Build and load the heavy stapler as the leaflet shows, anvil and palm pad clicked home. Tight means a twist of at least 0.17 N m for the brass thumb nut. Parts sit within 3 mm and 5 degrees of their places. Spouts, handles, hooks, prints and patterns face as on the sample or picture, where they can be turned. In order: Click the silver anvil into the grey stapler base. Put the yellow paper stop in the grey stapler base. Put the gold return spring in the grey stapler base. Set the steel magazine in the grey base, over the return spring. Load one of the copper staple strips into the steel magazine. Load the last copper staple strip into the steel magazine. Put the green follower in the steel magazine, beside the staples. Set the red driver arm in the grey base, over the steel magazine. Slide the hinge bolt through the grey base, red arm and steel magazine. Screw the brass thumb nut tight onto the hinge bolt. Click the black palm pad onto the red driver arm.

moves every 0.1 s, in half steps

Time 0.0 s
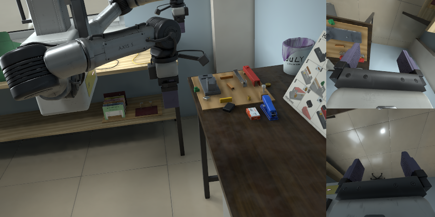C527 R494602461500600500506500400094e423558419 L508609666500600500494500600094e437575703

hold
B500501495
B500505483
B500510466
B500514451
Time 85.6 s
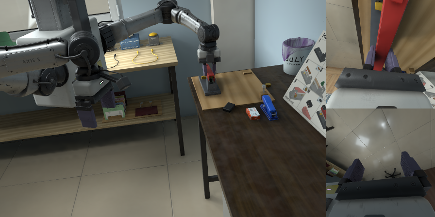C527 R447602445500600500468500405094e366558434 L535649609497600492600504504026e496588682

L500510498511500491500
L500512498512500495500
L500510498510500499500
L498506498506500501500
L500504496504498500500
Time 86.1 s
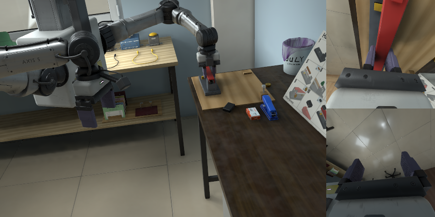C527 R447602445500600500468500405094e366558434 L535651609500600500600500504026e498588680

L500502496502500500500
hold
L500500498
hold
L500500500
L500500500500500500510
L500500500500500500509
hold
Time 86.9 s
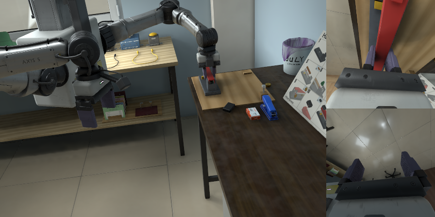C527 R447602445500600500468500405094e366558434 L535652608500600500600500504026e498588679

hold
hold
hold
L500498500
L500484500
L500468500
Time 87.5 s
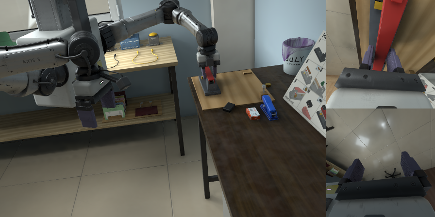C527 R447602445500600500468500405094e366558434 L535650608500600500600500504035e498588679

L500450500e494474503
L500442500
L500448500
L500464500
L500482500
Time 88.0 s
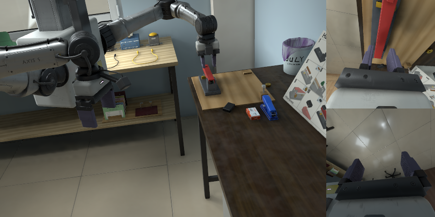C527 R447602445500600500468500405094e366558434 L535637608500600500600500504035e497582680

L500494500
hold
hold
B500500501
B500500511
B500500528
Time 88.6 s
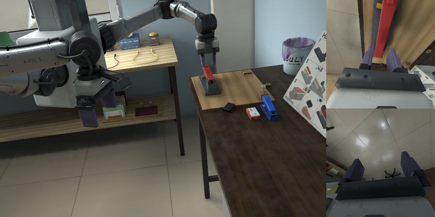C527 R449602446500600500469500405094e368558433 L535637610500600500600500505035e496582681

B500500541
B500500542
B500500531
B500499514
hold
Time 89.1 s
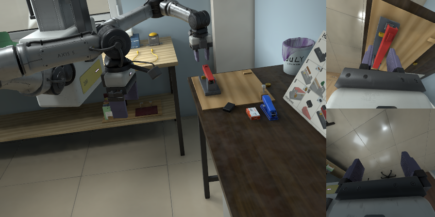C527 R464602454500600500480500402094e385558432 L530636627500600500598500517035e482582693

hold
hold
hold
hold
hold
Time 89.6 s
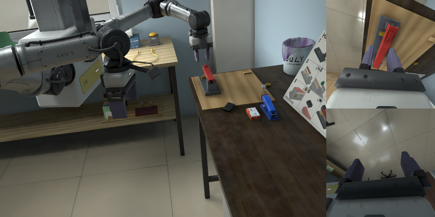C527 R464602454500600500480500402094e385558431 L530637626500600500599500517035e483582692

hold
hold
L502500500502502500509
L516504496506508495500
L535510488513518493500
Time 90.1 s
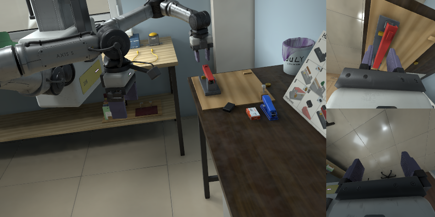C527 R464602453500600500480500402094e385558431 L531637626502600502599498515035e484582691

L558518482523530487500
L580522475530540481500
L593524470536548476500e550492418
L601526467540554476500e549494410
L607526466541554473500e543502411
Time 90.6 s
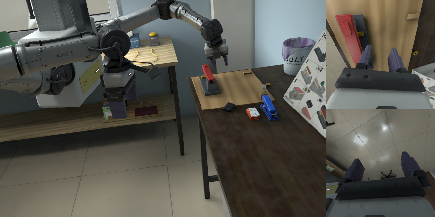C527 R464602453500600500480500402094e385558431 L553643619524594526595483473044e496581672

L609526464541554473500e537512414
L607526462541556473500e531514416
L607524462541556473500
L607524462541556473500
L604524461539554474500
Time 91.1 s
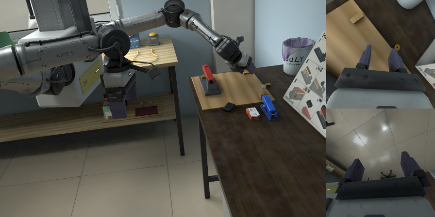C527 R464602453500600500480500402094e385558431 L582650609561571537563485424044e504586649

L594522462538550476500e512554444
L581520467532544478500
L558520478523530486500e505546467
L535520486513518491500e500540482
L515514494506510495500e500524496
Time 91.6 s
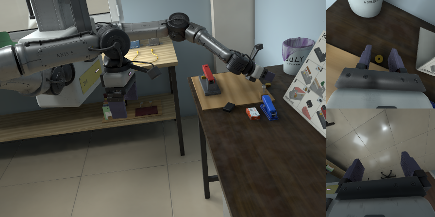C527 R464602453500600500480500402094e385558431 L601655602581551528533499406044e507599637

Le500508502
hold
hold
hold
hold
hold
